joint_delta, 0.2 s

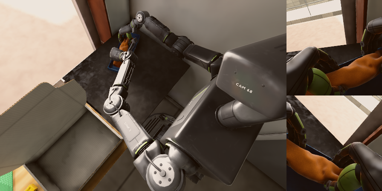R joints 55 18 -18 41 53 -65 -29, 669 -236 57, -8 19 -98, 90 43 1, 34, tips 15 16 125, 21 65 126, 3 66 128, -13 65 122, -28 55 109. L joints 63 -8 -84 53 14 -58 107, 627 -139 60, 26 -36 -90, -93 -34 -13, 35, tips 16 -14 125, 23 -64 126, 4 -64 127, -12 -63 122, -28 -61 109. Torso joints 452. Base. Camera 168 209 835, 18 -28 -94, -76 -65 5

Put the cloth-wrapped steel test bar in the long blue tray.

R483502504502503512490485t504542487i499481493m502482492r501496499l500500500 L485491495487480507515485t503456487i498520492m501514494r500504499l500501500 B500500500
